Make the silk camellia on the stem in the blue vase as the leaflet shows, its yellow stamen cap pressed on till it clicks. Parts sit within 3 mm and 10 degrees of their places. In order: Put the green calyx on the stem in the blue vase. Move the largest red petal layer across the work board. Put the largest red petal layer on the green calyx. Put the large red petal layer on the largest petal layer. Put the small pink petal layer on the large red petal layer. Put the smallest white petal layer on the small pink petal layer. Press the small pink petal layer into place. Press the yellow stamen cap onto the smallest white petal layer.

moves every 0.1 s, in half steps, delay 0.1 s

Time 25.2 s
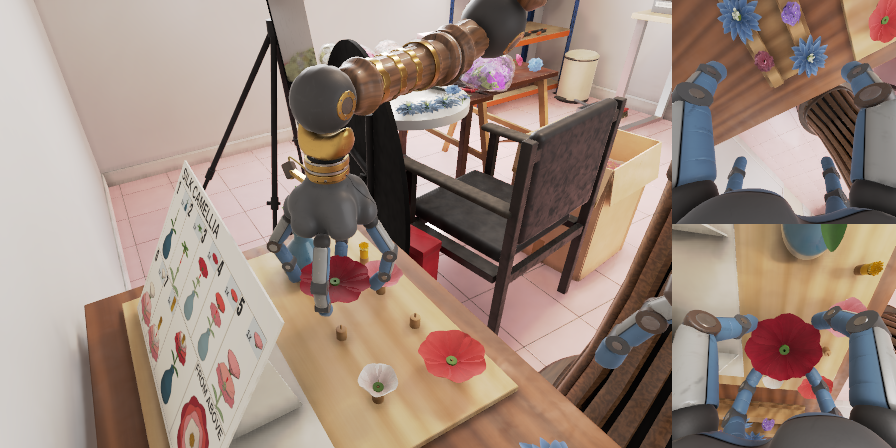C534 R497621385499600500598501482105t500439679i564500679m500563679r435500679e571546460 L581588298500600500431500572196t500610679i610500679m500390679r390500679e638531383

R489400541e467466545
R487404547e456450557
R484408557e451434570
R483418563e453426576
R481436572e467432571
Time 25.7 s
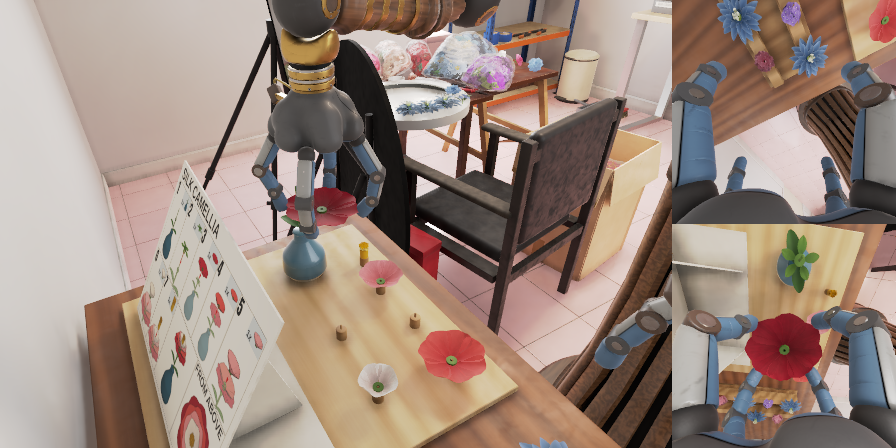C534 R493592400499600500598501482104t500439678i564500679m500563679r436500679e564536475 L581588297500600500431500572196t500610679i610500679m500390679r390500679e638531383

R481458574
R484484557
R493502535
R499506516
hold
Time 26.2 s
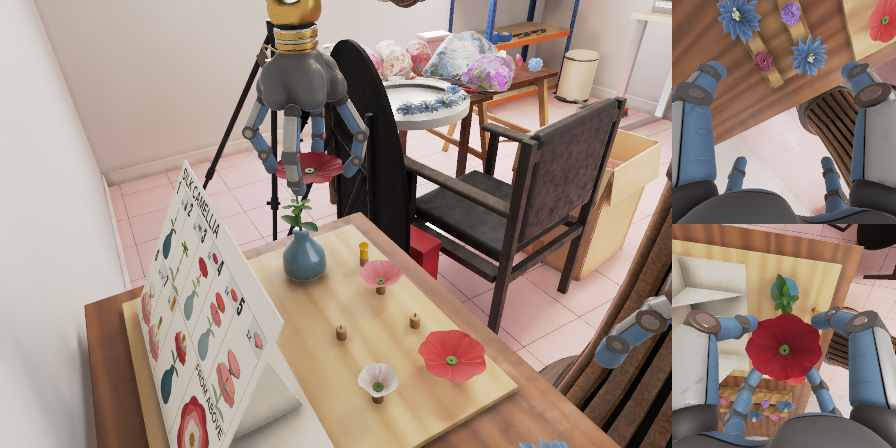C534 R489586414500600500598500482104t500439678i564500679m500563679r436500679e562526488 L581588298500600500431500572196t500610679i610500679m500390679r390500679e638531383

R502498500
Rr502500500
R502498504
R493504517
R480512532
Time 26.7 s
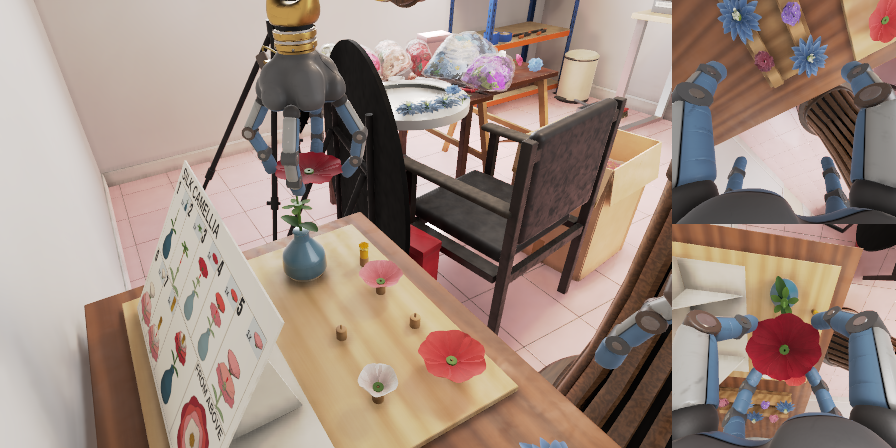C534 R488587415500600500598500482104t500439678i564500679m500563679r436500679e562526489 L581588297500600500431500572196t500610679i610500679m500390679r390500679e638531383

R469522546
R466530555
R475534540e504502502
R490530521
R500518504
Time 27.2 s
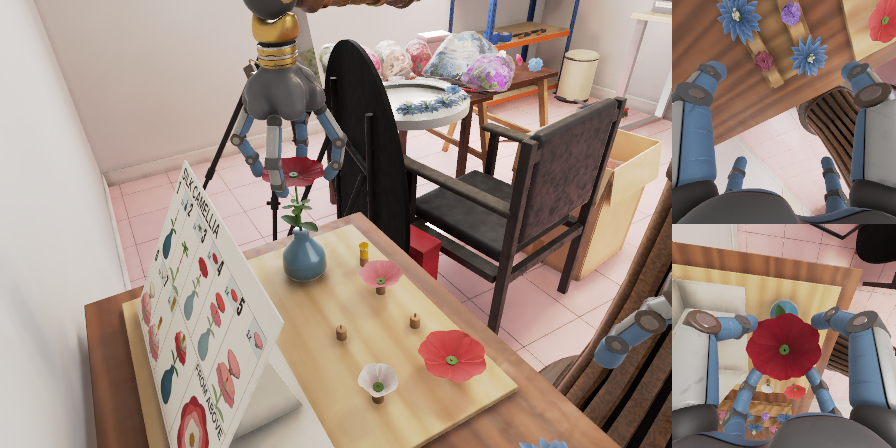C534 R480595426501600500598499482103t500439678i564500679m500563679r436500679e562524491 L580588298500600500431500572196t500610679i610500679m500390679r390500679e638531383

R506508498
R508504495
R506502496
R504502496
R504504498
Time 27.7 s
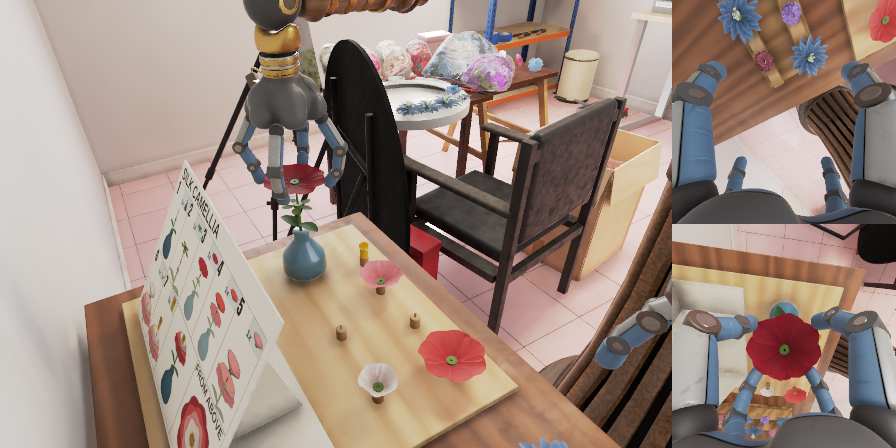C534 R481598426500600500598500482103t500439678i564500679m500562679r436500679e563526491 L581588297500600500431500572196t500610679i610500679m500390679r390500679e638531383

R504504500
R502502502
R502500502
hold
hold
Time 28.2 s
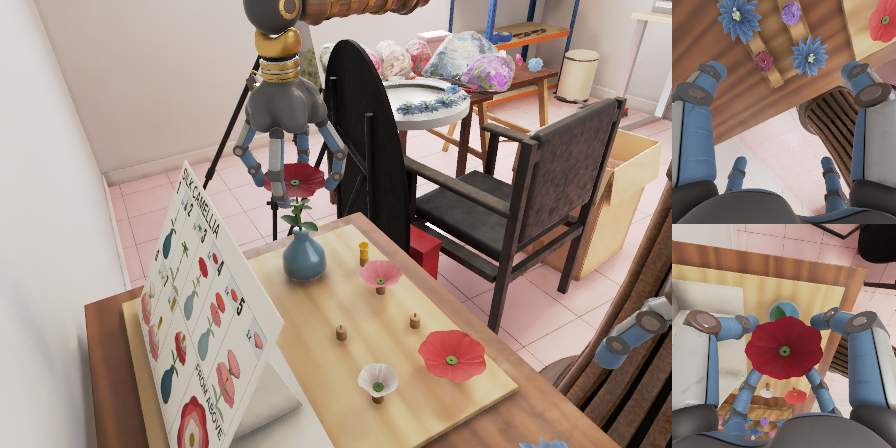C534 R481599426500600500598500482103t500440678i562500678m500562679r436500679e563526490 L581588297500600500431500572196t500610679i610500679m500390679r390500679e638531383

R502486500
R504476502
R515474509
R526480520t500502500i498500500m499497500r503500500
R543496535e542512525 L504498500
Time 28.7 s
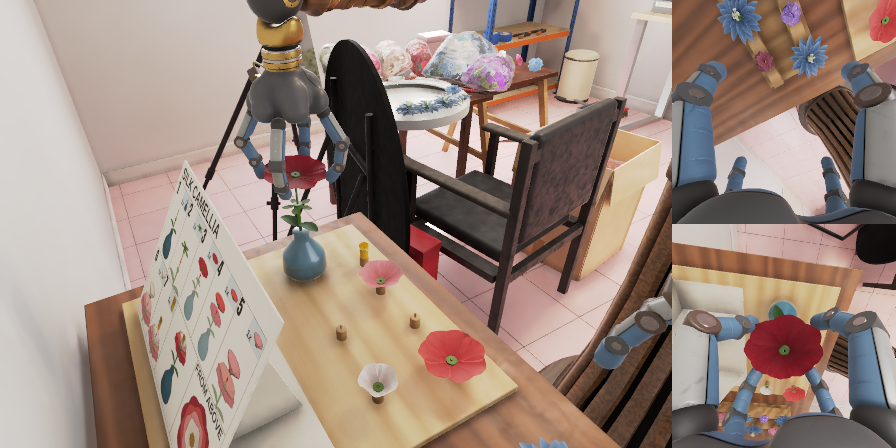C534 R482595427500600500598500482102t500440678i562500678m501562679r436500679e564525492 L580588297500600500431500572196t500610679i610500679m500390679r390500679e638531383

R558516550e562522529
R564540553
R560560550
R551574542r503501499
R541584535
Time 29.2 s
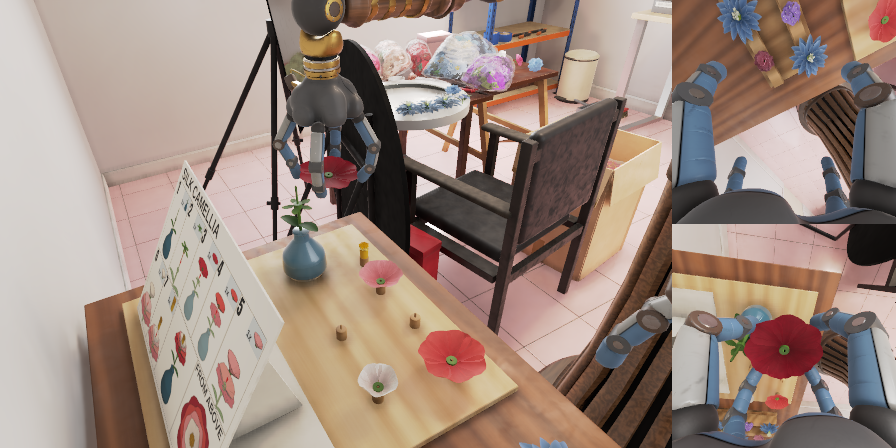C534 R497605440499600500598501482100t500441678i562500678m501561679r437499679e581530500 L581588298500600500431500572196t500610679i610500679m500390679r390500679e638531383

R532592526e540526493
R526594520r502501500e531526486
R521596514e519524481
R515592511e508520477
R508580505e502518476
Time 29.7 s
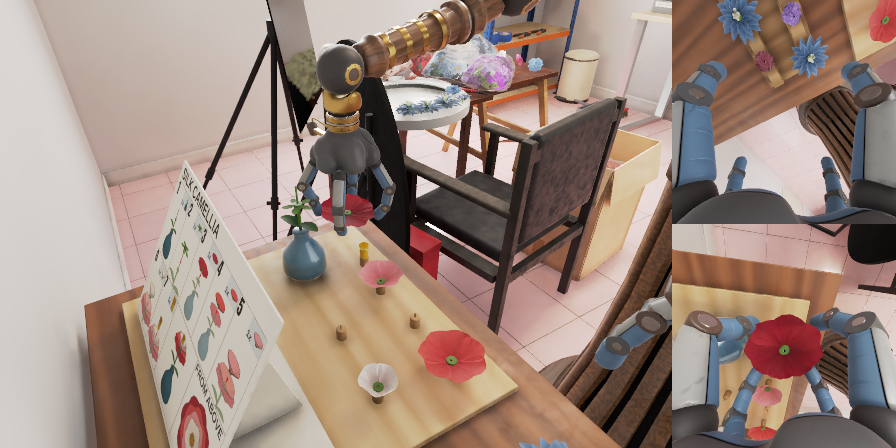C534 R504632446500600500598500482100t500441678i561500678m501561679r437499679e592537498 L581588297500600500431500572196t500610679i610500679m500390679r390500679e638531383

R504564502e496516476
R504542500
R502524500r502501500
R502508502m500499500r501500500
Rt500499500i501500500m500501500r499500500
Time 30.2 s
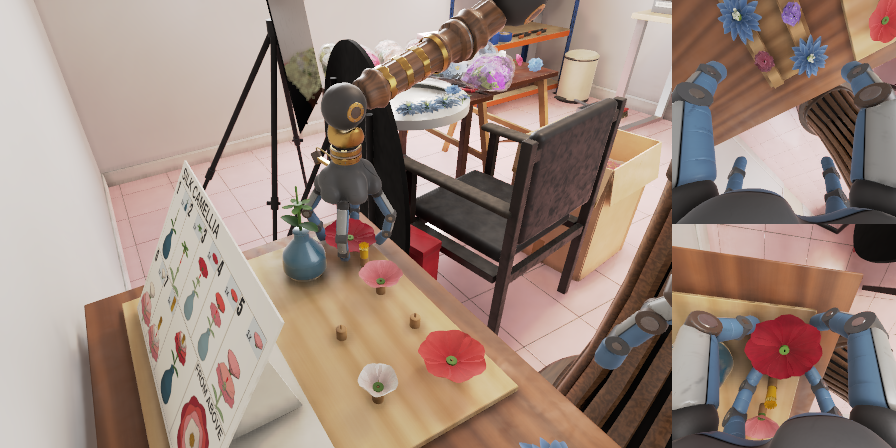C534 R504646447500600500598500482100t500441678i561500678m501561679r437499679e592541493 L581588297500600500431500572196t500610679i610500679m500390679r390500679e638531383

Rt500498500i502500500m500502500r498500500
Rt500497500i503500500m500503500r497500500
Rt500497500i503500500m500503500r497500500
Rt500493500i506500500m500506500r494500500
Rt500492500i506500500m499506500
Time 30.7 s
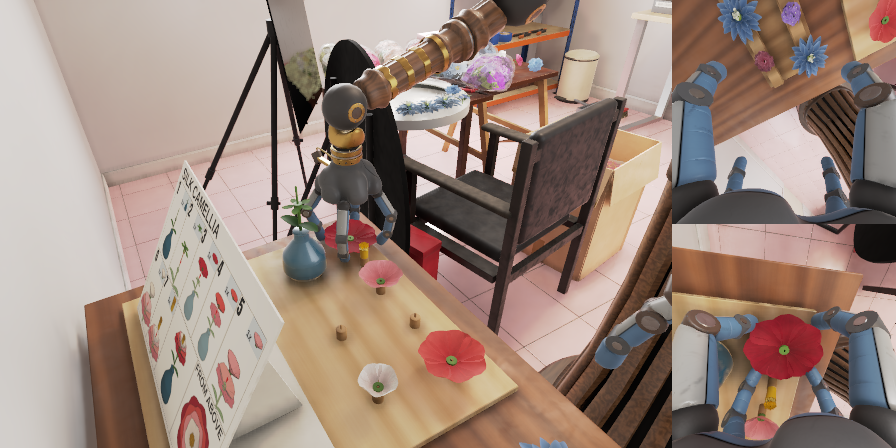C534 R504646447500600500598500482106t500438678i564500678m501564679r434499679e592541493 L581588297500600500431500572196t500610679i610500679m500390679r390500679e638531383

Rr497501500
hold
hold
hold
hold
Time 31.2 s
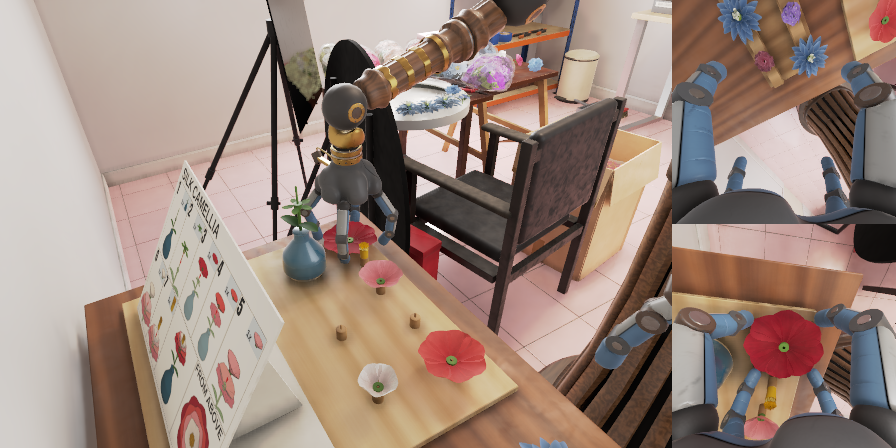C534 R504645447500600500598500482119t500431678i569500678m500569679r431500679e592541493 L581588297500600500431500572196t500610679i610500679m500390679r390500679e638531383

hold
hold
hold
hold
hold
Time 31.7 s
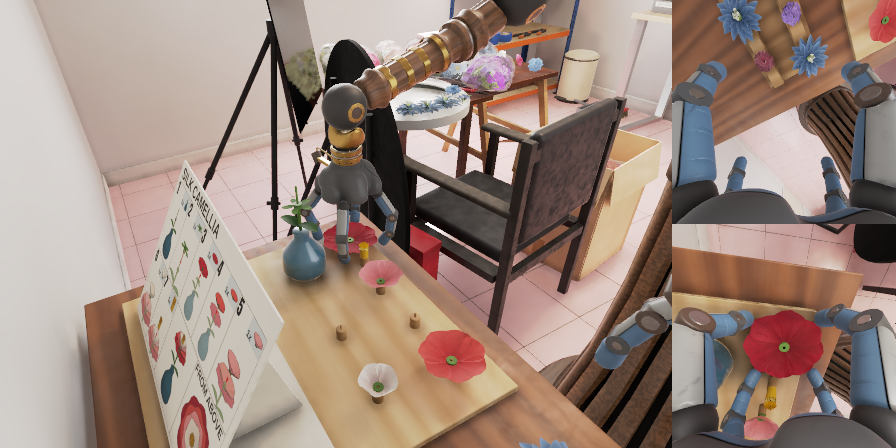C534 R504645447500600500598500482119t500431678i569500678m500569679r431500679e592541493 L581588297500600500431500572196t500610679i610500679m500390679r390500679e638531383

R502482500m500501500r499500500
R502464500
R504448500
R504440500
R504448498
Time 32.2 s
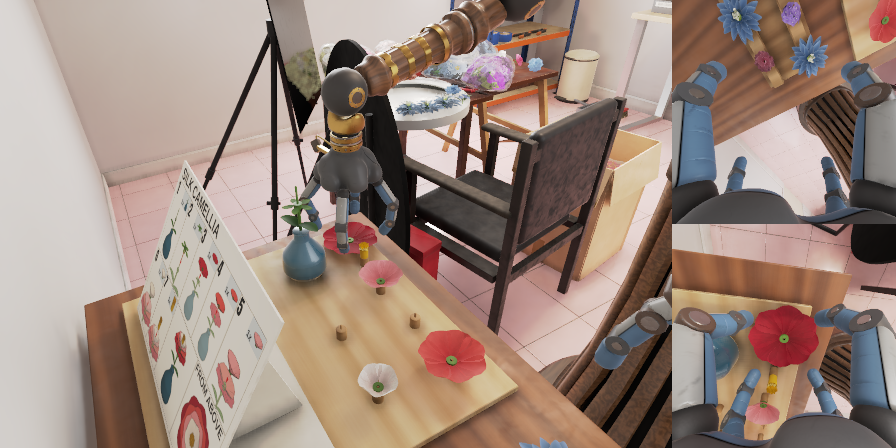C534 R504637447500600500598500482119t500431678i569500678m500570679r430500679e592539496 L581588297500600500431500572196t500610679i610500679m500390679r390500679e638531383

R504466500
R502492500
R502512498
R502512498
hold
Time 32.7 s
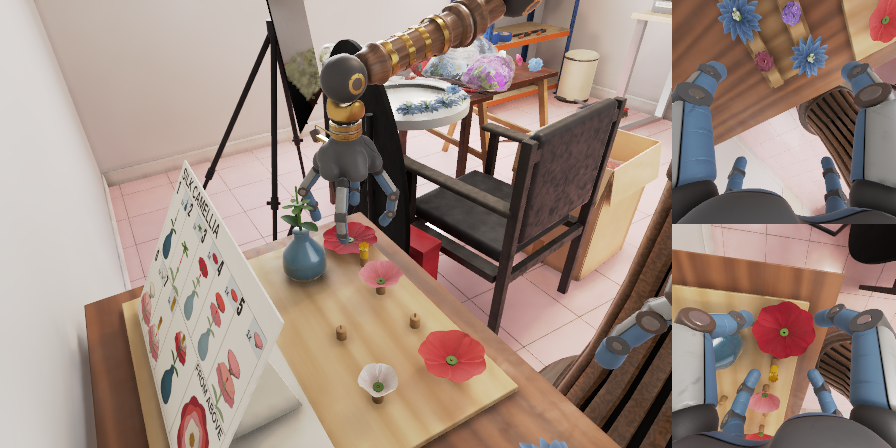C534 R505633446500600500598500482119t500431678i569500678m500570679r430500679e592537498 L581588297500600500431500572196t500610679i610500679m500390679r390500679e638531383

hold
hold
R502512504
R498530506e497510484
R498542504
R502544502
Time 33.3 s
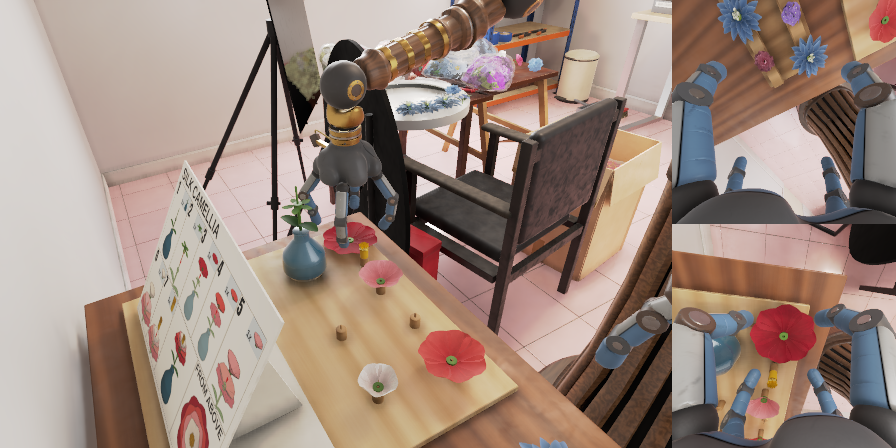C534 R504637447500600500598500482119t500431678i569500678m500570679r430500679e592538496 L581588297500600500431500572196t500610679i610500679m500390679r390500679e638531383

R504536500
R502522500
R502508502
hold
hold
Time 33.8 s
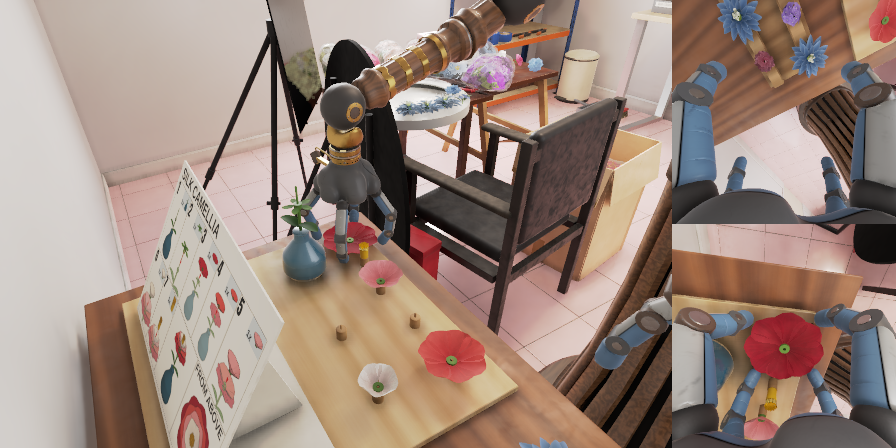C534 R504646448500600500598500482119t500431678i569500678m500570679r430500679e591540493 L581588297500600500431500572196t500610679i610500679m500390679r390500679e638531383

Rt500503500i497500500m500497500r503500500
Rt500505500i495500500m500495500r505500500
hold
Rt500505500i495500500m500495500r505500500
Rt500505500i500500501m500495500r501500500
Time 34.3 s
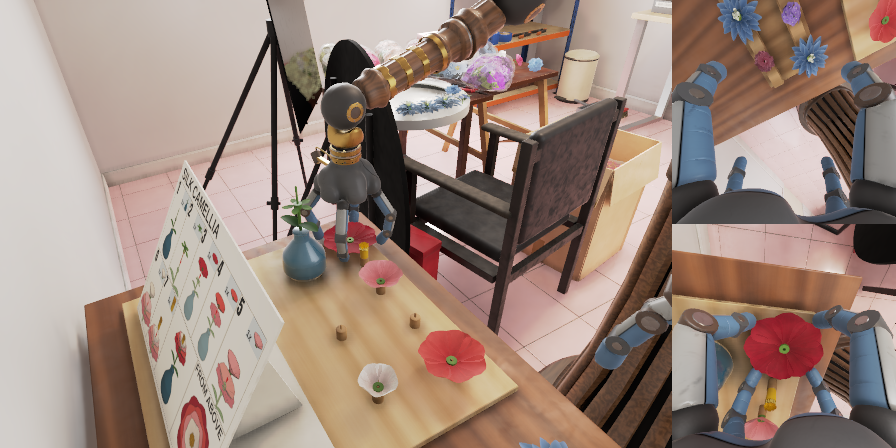C534 R504646448500600500598500482110t500436678i566500679m500565679r434500679e591540494 L581588297500600500431500572196t500610679i610500679m500390679r390500679e638531383

Rm500495500r499500500
Rt500500501i498500500m500499500r502500500
Rt500501500i496500499m500497499r505500499
hold
Rr504500500
Rr503500500
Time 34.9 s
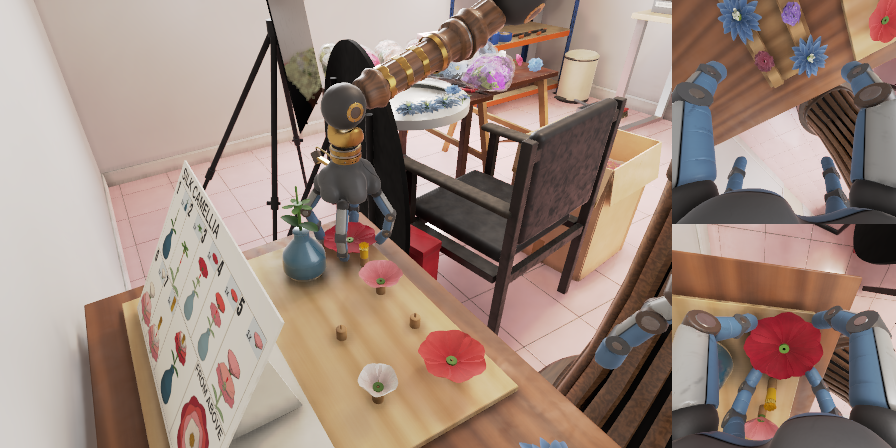C534 R504646448500600500598500482106t500437679i565500679m500563678r435500679e591540494 L581588297500600500431500572196t500610679i610500679m500390679r390500679e638531383

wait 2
R502486500i498500500
R502470500m499498500
R504450504
R506432504
R506414504e504484524
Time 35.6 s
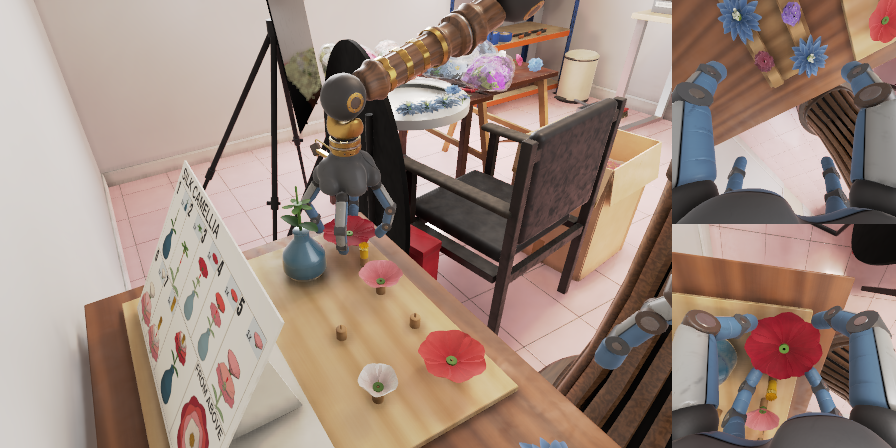C534 R504640448500600500598500482106t500438679i565500679m500563678r435500679e592539496 L581588297500600500431500572196t500610679i610500679m500390679r390500679e638531383

R504400504m500498500e502480524
R500394496e490476525
R497392490e479476520
R492396477
R485400465
